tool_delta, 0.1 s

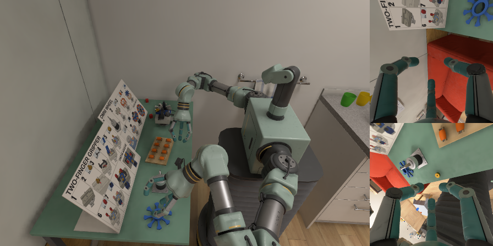R -7 727 780, -9 85 -53, 88 32 36, 36, tips 0 -26 147, 23 13 147, -22 13 147. L -78 613 364, -69 71 -15, 58 67 47, 59, tips 0 38 146, 32 -19 147, -32 -19 147. Base. Camera 1711, 2 62 78, 100 -3 0

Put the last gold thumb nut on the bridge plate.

R479515562506492470501t500500500i500500500m500500500 L500500500500500500501t500500500i500500500m500500500 B500500500
